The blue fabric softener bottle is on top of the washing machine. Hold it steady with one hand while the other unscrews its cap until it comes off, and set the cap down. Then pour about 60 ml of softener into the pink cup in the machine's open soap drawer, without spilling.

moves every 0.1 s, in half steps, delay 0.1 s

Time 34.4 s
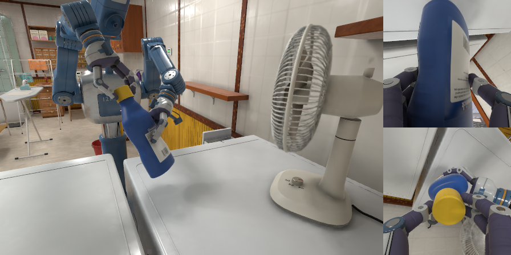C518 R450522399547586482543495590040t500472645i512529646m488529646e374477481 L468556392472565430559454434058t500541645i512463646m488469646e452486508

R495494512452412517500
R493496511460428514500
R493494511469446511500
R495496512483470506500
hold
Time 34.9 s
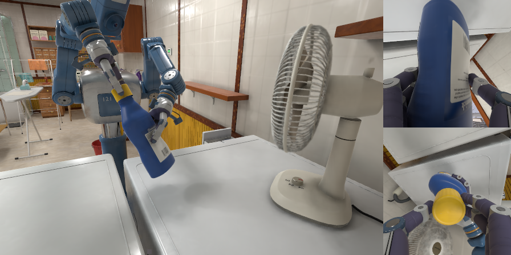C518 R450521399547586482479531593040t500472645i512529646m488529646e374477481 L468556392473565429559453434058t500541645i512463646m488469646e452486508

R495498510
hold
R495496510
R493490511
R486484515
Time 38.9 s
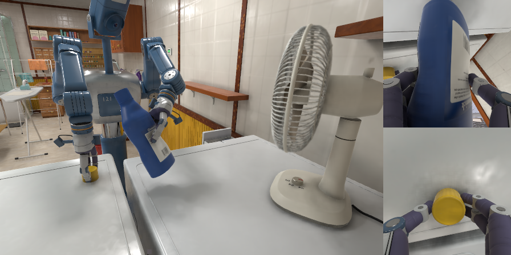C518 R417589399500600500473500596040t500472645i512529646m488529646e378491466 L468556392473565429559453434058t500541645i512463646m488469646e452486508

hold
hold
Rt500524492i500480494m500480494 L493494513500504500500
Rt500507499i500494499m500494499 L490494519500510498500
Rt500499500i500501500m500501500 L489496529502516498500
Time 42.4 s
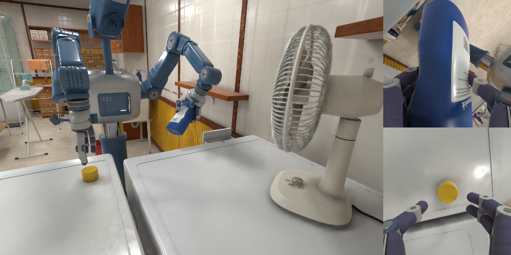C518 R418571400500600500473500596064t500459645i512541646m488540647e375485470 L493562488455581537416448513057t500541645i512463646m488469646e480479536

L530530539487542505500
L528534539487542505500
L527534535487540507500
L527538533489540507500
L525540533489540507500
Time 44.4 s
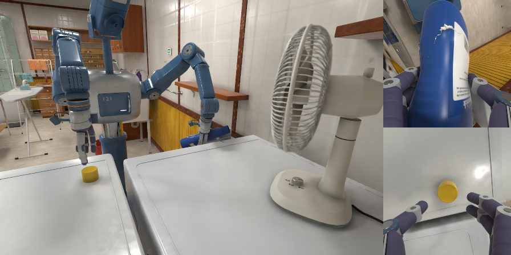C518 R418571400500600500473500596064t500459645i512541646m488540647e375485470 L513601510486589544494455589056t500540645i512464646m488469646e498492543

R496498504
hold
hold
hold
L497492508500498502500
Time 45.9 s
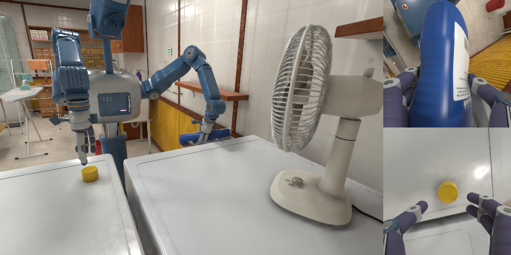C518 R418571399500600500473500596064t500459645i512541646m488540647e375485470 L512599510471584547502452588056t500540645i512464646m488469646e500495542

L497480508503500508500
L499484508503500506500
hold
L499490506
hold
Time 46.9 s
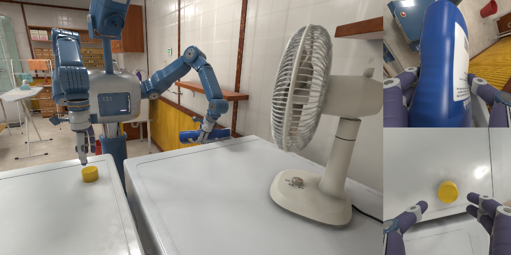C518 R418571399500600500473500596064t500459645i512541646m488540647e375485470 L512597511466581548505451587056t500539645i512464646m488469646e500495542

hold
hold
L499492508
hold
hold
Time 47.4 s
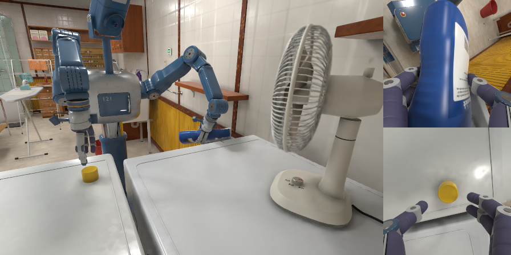C518 R418571399500600500473500596064t500459645i512541646m488540647e375485470 L511597511466581548505451587056t500539645i512464646m488469646e500495542

hold
hold
hold
hold
hold
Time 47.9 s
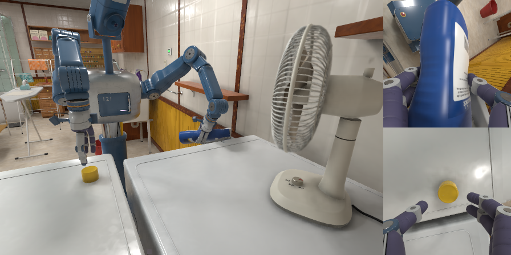C518 R418571399500600500473500596064t500459645i512541646m488540647e375485470 L511597511466581548505451587056t500539645i512464646m488469646e500495542

hold
hold
hold
hold
hold
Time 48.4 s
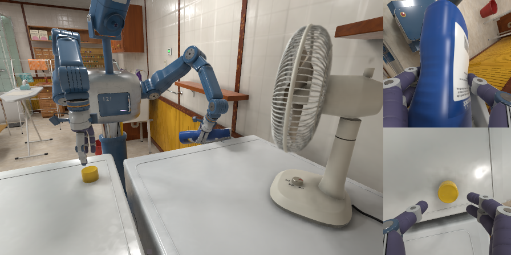C518 R418571399500600500473500596064t500459645i512541646m488540647e375485470 L511597511466581548505451587056t500539645i512464646m488469646e500495542

hold
hold
hold
L497488506502500502500
L497486506502500504500
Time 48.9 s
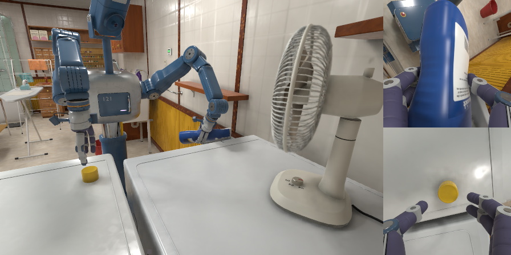C518 R418571399500600500473500596064t500459645i512541646m488540647e375485470 L511597511466581548505451587056t500539645i512464646m488469646e500495542

L497486506502500504500
L499488508
L499488508502498502500
hold
hold
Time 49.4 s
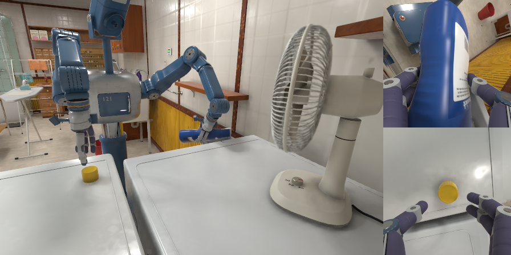C518 R418571399500600500473500596064t500459645i512541646m488540647e375485470 L511595511464579549507450586056t500539645i512464646m488469646e500496542

hold
hold
hold
hold
hold
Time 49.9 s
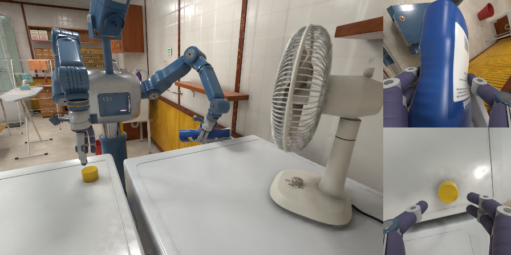C518 R418571399500600500473500596064t500459645i512541646m488540647e375485470 L511595511464579549507450586056t500539645i512464646m488469646e500496542

hold
hold
hold
hold
hold
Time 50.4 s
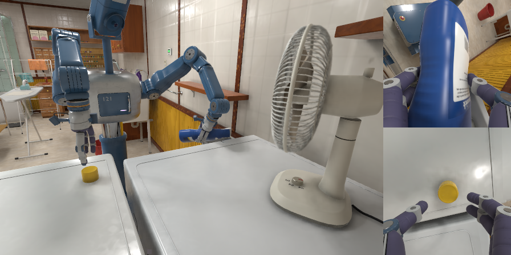C518 R418571399500600500473500596064t500459645i512541646m488540647e375485470 L511595511464579549507450586056t500539645i512464646m488469646e500496542

hold
hold
hold
L499498506499500494500
L499506506499500490500
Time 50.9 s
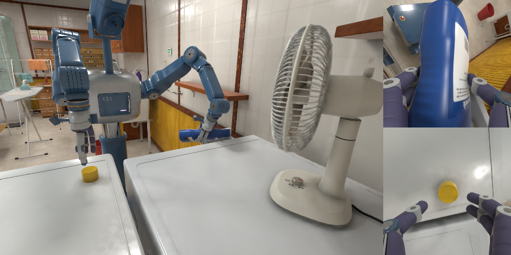C518 R418571399500600500473500596064t500459645i512541646m488540647e375485470 L511595511464580549507450586056t500539645i512464646m488469646e500496542

L499512506497500486500
L501514506498500482500
L501512506496498478500
L501508506496498479500
L503504506498500484500
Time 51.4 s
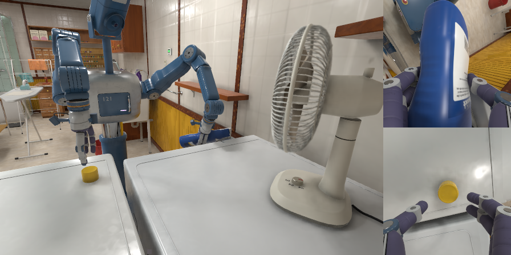C518 R418571399500600500473500596064t500459645i512541646m488540647e375485470 L512601510477586546499453588056t500539645i512463646m488469646e499494542

L503498506499500488500
hold
hold
hold
hold
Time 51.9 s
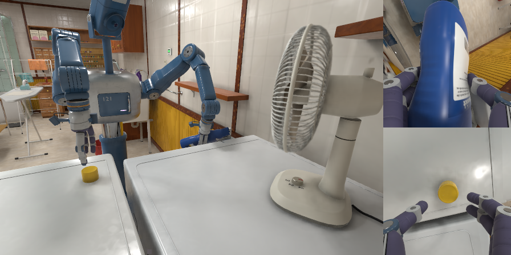C518 R418571399500600500473500596064t500459645i512541646m488540647e375485470 L513602510484588545496454589056t500539645i512463646m488469646e498493542

hold
hold
hold
hold
hold
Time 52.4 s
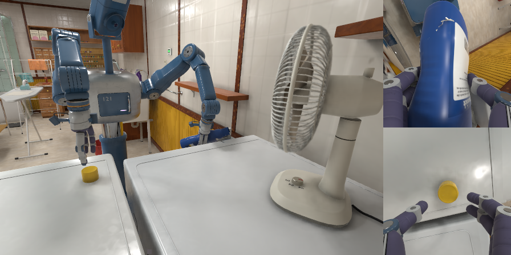C518 R418571399500600500473500596064t500459645i512541646m488540647e375485470 L513602510484588545496454589056t500539645i512463646m488469646e498493542

hold
hold
hold
hold
hold
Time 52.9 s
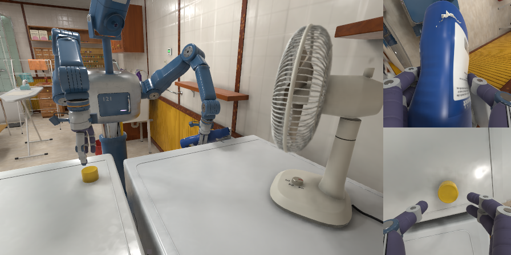C518 R418571399500600500473500596064t500459645i512541646m488540647e375485470 L513602510484588545496454589056t500539645i512463646m488469646e498493542

L500490504500498502500
L500488502502496502500
L502486498502492504500
L503482494501490508500
L503478494501490510500
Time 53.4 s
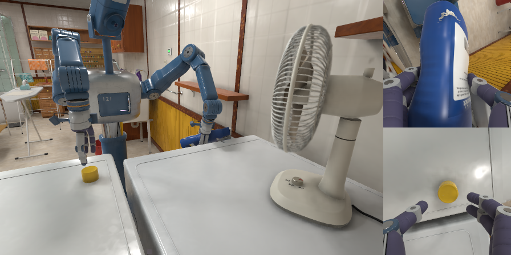C518 R417571399500600500473500596064t500459645i512541646m488540647e375485470 L513601509481587545494453588056t500539645i512464646m488469646e498493541

L500478496503490512500
L498478500503492514500
L498476502503496514500
L497476506503498514500
L497474508503500514500
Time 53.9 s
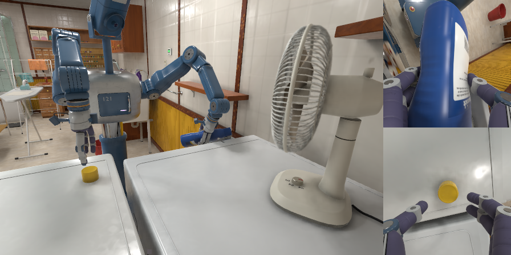C518 R418571399500600500473500596064t500459645i512541646m488540647e375485470 L513597506468584544493452587056t500539645i512464646m488469646e499495540

L497476508501500512500
L497478508501500508500
L497482508501498506500
L499486506502498504500
hold
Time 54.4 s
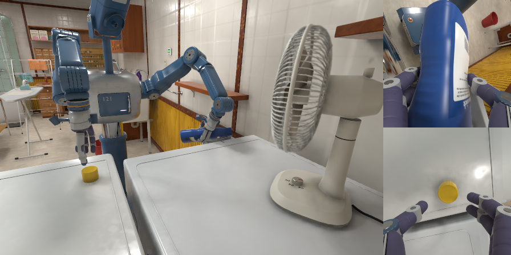C518 R418571399500600500473500596064t500459645i512541646m488540647e375485470 L513593506459580544498451587056t500539645i512464646m488469646e500496540

hold
hold
L497498508500500496500
L497504508501500490500
L499510506500500484500
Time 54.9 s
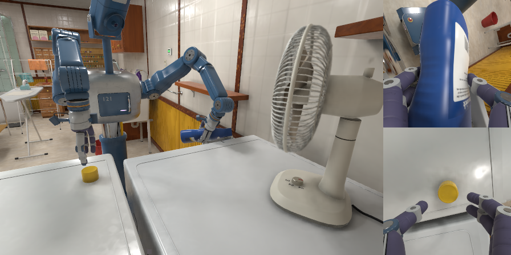C518 R418571399500600500473500596064t500459645i512541646m488540647e375485470 L513594506460580545498451587056t500539645i512464646m488469646e500497540

L502514504500500480500
L501514506500500480500
L501508506498498482500
L503502506498498484500
L503496508499500488500
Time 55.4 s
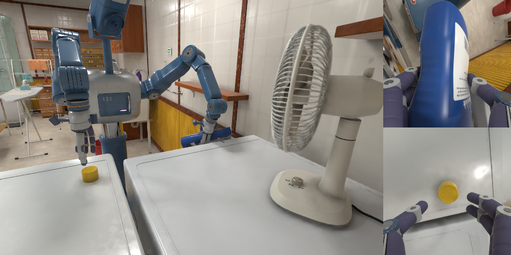C518 R417571399500600500473500596064t500459645i512541646m488540647e375485470 L514599506475586544490453588056t500539645i512464647m488469646e498494540

hold
hold
hold
hold
hold
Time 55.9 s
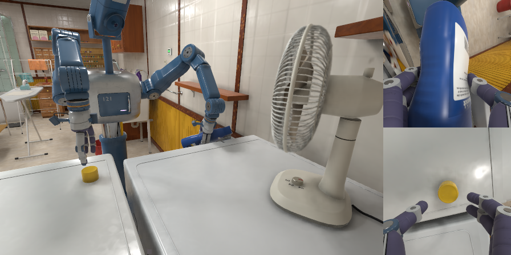C518 R418571399500600500473500596064t500459645i512541646m488540647e375485470 L514600506478587543488453588056t500539645i512464647m488469646e498493540

hold
hold
hold
hold
hold
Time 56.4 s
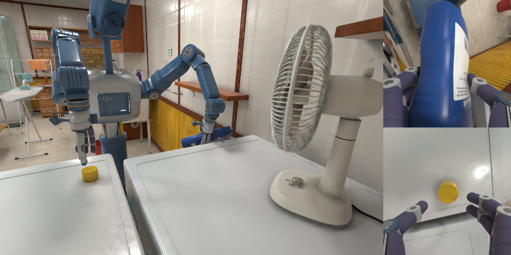C518 R418571399500600500473500596064t500459645i512541646m488540647e375485470 L514600506478587543488453588056t500539645i512464647m488469646e498493540

hold
hold
hold
hold
hold
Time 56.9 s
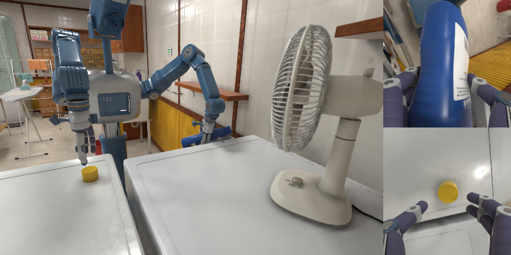C518 R418571399500600500473500596064t500459645i512541646m488540647e375485470 L514600506478587543488453588056t500539645i512464647m488469646e498493540

hold
hold
hold
hold
hold
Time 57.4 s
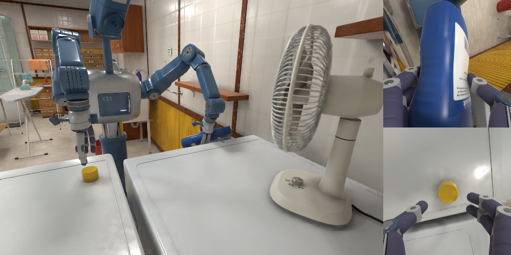C518 R418571399500600500473500596064t500459645i512541646m488540647e375485470 L514600506478587543488453588056t500539645i512464647m488469646e498493540

hold
hold
hold
hold
hold
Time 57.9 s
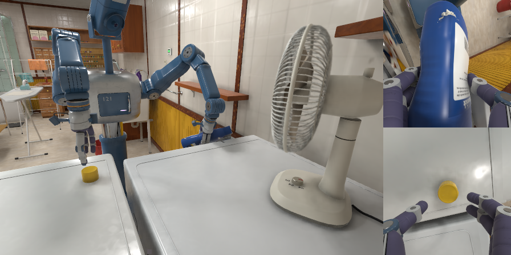C518 R418571399500600500473500596064t500459645i512541646m488540647e375485470 L514600506478587543488453588056t500539645i512464647m488469646e498493540

hold
hold
hold
hold
L499482506502498496500
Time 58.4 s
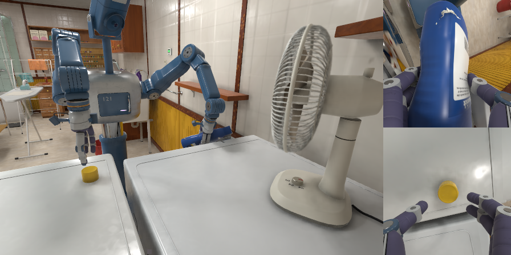C518 R418571399500600500473500596064t500459645i512541646m488540647e375485470 L514600506478587543488453588056t500539645i512464647m488469646e498493540

L502470504503496492500
L506452501503492486500
L510436499504490482500
L514418497503490474500
L519404496503488468500
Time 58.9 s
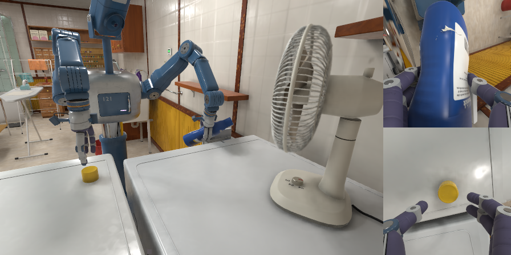C518 R418571399500600500473500596064t500459645i512541646m488540647e375485470 L517589505486589544478454586056t500539645i512464647m488469646e494489542

L524398496504486464500
L531396495502486460500
L539400494500488458500
L545404491498490458500
R497498506 L552414487498492460500
